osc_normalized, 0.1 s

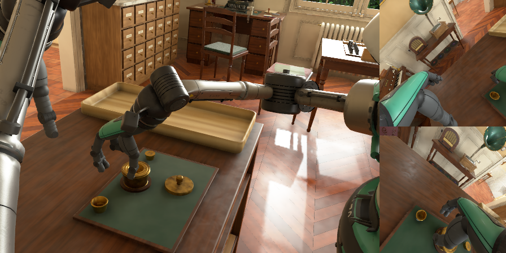R 558 -21 81, -1 0 -100, 99 11 -1, 51, tips 15 14 124, 23 79 125, 7 80 125, -10 40 65, -22 40 59. L 575 157 265, 0 0 -100, -100 0 0, 96, tips 15 12 123, 21 -106 124, 4 -106 125, -13 -107 122, -28 -104 102. Camera 187 412 483, 39 -80 -46, -88 -48 8

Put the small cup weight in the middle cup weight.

[0.007, 0.086, -0.029, -0.005, -0.003, 0.052, -0.05, 0.000, 0.000, 0.000, 0.000, 0.000, 0.000, 0.000, 0.000, 0.000, 0.000, 0.000, 0.000, 0.000, 0.000, 0.000, 0.000, 0.000, 0.000, 0.000, 0.000, 0.000, -1.00, 0.000, 0.000, 0.000, 0.000, 0.000, 0.000, 0.000, 0.000, 0.000, 0.000, 0.000, 0.000, 0.000, 0.000, 0.000]
